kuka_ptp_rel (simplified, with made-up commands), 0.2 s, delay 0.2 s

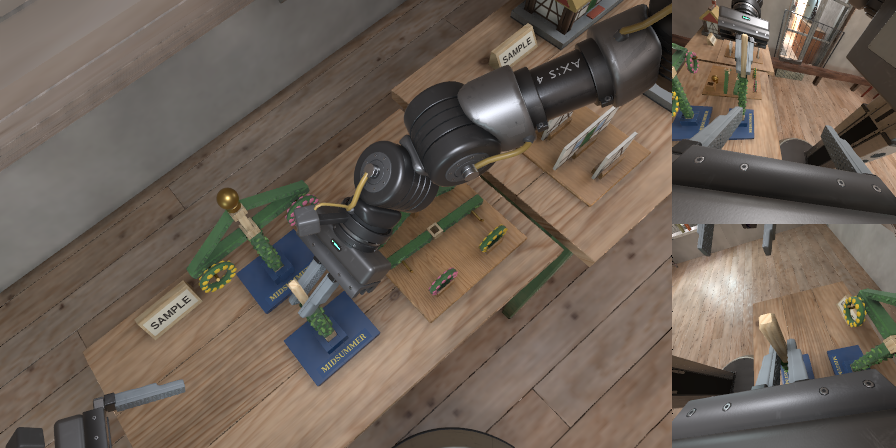R joints 97 30 -114 108 -19 16 -104, 480 -5 992, -11 78 -62, 99 14 0, 11. L joints 47 58 -39 120 -62 35 -120, 401 184 1038, -17 -90 -40, -98 15 9, 110. Torso joints 740. Base. Camera 276 -25 1594, 42 -11 -90, -51 -85 -13

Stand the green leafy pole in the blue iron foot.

R: PTP_REL {A1 -1.45, A2 -0.32, A3 -0.43, A4 -0.94, A5 0.44, A6 -0.28, A7 -1.32}
R: GRIP(0.0)
L: PTP_REL {A1 0.01, A2 -0.01, A3 -0.02, A4 -0.05, A5 -0.02, A6 0.02, A7 -0.04}
